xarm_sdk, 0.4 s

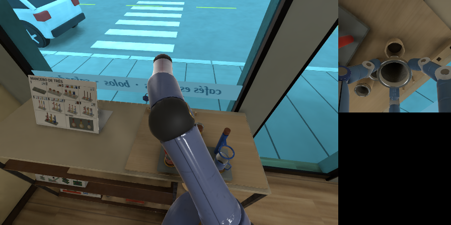R 536 250 182, 1 0 -100, 99 14 1, 52, tips 0 -34 146, 29 16 146, -30 17 146. Base. Camera 20 161 698, 69 9 -72, 12 -99 0
arm.set_servo_cartesian([536.0, 249.7, 182.4, 179.7, 0.0, 97.9])
arm.set_gripper_position(308)
arm.move_thumb(0.0, -33.9, 145.9)
arm.move_index(29.1, 16.4, 146.4)
arm.move_middle(-29.7, 16.6, 146.0)
base.move(0.0, 0.0, 0.0)

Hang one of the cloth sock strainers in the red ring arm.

arm.set_servo_cartesian([502.9, 240.1, 268.4, 180.0, 0.1, 97.8])
arm.set_gripper_position(221)
arm.move_thumb(0.0, -26.7, 144.2)
arm.move_index(18.1, 10.4, 143.2)
arm.move_middle(-18.4, 10.7, 142.4)
base.move(0.0, -0.1, 0.0)
